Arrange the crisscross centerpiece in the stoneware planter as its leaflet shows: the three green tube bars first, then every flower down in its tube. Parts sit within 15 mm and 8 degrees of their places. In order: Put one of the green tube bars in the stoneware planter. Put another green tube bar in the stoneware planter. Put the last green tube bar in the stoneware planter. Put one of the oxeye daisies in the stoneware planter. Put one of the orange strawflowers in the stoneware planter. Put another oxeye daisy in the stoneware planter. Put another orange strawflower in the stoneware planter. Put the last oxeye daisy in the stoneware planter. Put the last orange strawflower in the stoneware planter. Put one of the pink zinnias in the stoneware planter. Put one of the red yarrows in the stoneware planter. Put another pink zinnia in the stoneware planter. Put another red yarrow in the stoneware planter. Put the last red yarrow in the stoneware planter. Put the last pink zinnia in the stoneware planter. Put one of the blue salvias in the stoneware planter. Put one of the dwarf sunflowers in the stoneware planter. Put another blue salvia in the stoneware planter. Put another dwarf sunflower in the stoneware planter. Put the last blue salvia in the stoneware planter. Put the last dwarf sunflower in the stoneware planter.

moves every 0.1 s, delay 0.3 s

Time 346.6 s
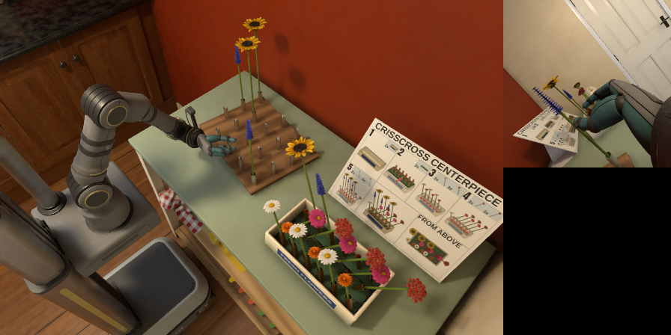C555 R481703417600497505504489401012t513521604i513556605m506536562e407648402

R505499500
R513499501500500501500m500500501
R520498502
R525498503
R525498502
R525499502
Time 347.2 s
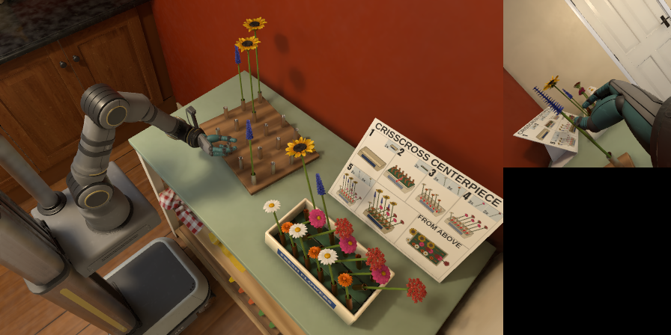C555 R482703417600497505504489401011t513523604i513556605m505537562e408648402

R520499501
hold
hold
hold
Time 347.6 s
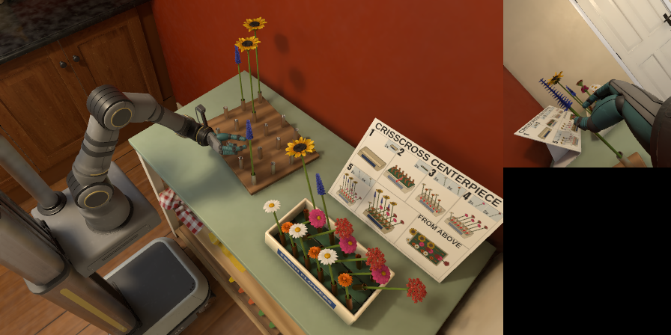C555 R489703418600498504504489401011t512522604i513556605m505536562e411650403

Rt500505500i500496500
hold
Rt500505500i500495500
Rt500504500i500495500
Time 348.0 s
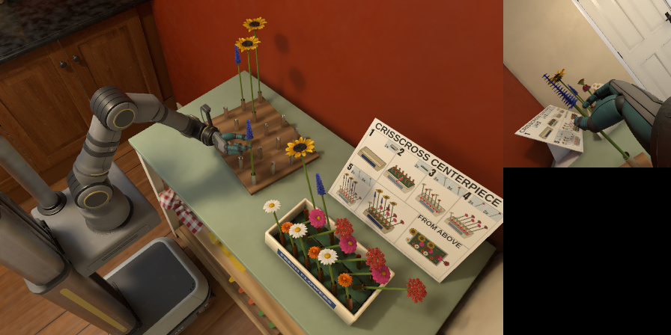C555 R492702418600498505504489401011t512523604i513556605m505536562e412650403

Rt500504500i500495500
Rt500504500i500496500
Rt501504499i501496499
Rt501504499i501496499m500500498
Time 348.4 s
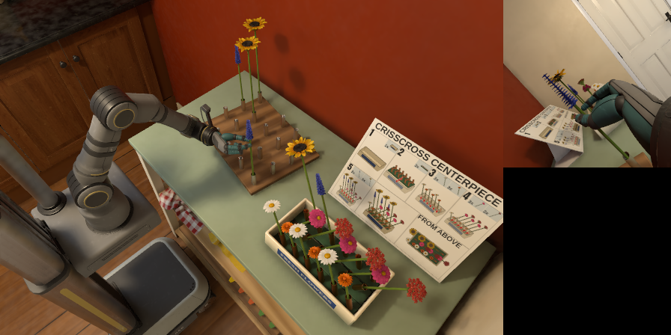C555 R492702418600498505504489401002t513528604i513550605m505536562e412650403

R501497500i501495499m500500497
R500493501t500503499
R500489501m500500498
R499487502m500500498
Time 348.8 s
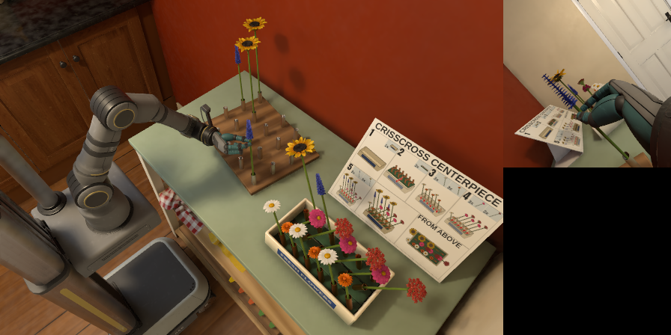C555 R492702418600498505504489401000t513532604i514547605m505536562e412650403

R500489501t500502500
R500492501
Rt500502501i500498500m500500505
Rt500503500m500500505
